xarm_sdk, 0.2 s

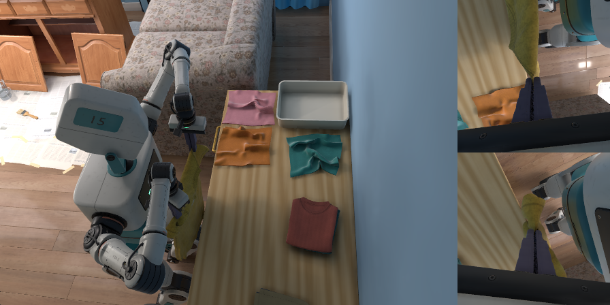R 242 -80 269, -6 0 -100, -85 53 5, 2. L 241 208 269, -6 1 -100, -100 0 6, 3. Base. Camera 656 -701 1493, -18 58 -79, 98 14 -11
right.set_servo_cartesian([242.0, -80.5, 269.0, 177.2, -1.7, -122.0])
right.set_gripper_position(17)
left.set_servo_cartesian([241.2, 208.0, 268.7, 176.6, 0.4, -89.7])
left.set_gripper_position(17)
base.move(0.0, 0.0, 0.0)

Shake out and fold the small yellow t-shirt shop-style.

right.set_servo_cartesian([242.3, -80.5, 244.0, 175.7, -2.3, -120.9])
right.set_gripper_position(0)
left.set_servo_cartesian([241.4, 208.0, 243.7, 175.5, 0.1, -89.8])
left.set_gripper_position(0)
base.move(-0.1, 0.0, 0.0)
